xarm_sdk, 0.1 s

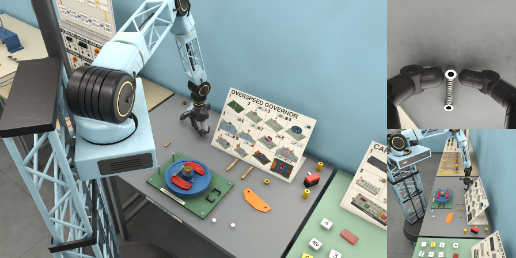R 447 508 12, 0 0 -100, -31 95 0, 17, tips 0 -21 158, 30 124 157, 0 19 160, -30 125 156. Base. Camera 132 -741 1151, 17 73 -66, 97 -22 0
arm.set_servo_cartesian([446.8, 507.8, 12.2, 179.9, 0.3, -161.7])
arm.set_gripper_position(92)
arm.move_thumb(0.0, -21.2, 158.3)
arm.move_index(30.3, 124.2, 157.3)
arm.move_middle(0.0, 18.7, 160.3)
arm.move_ring(-30.3, 125.2, 156.4)
base.move(0.0, 0.0, 0.0)

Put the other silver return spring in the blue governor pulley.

arm.set_servo_cartesian([446.9, 507.9, 12.3, 180.0, 0.3, -161.7])
arm.set_gripper_position(41)
arm.move_thumb(0.0, -17.0, 158.3)
arm.move_index(30.3, 123.8, 157.8)
arm.move_middle(0.0, 14.4, 160.3)
arm.move_ring(-30.3, 124.9, 156.7)
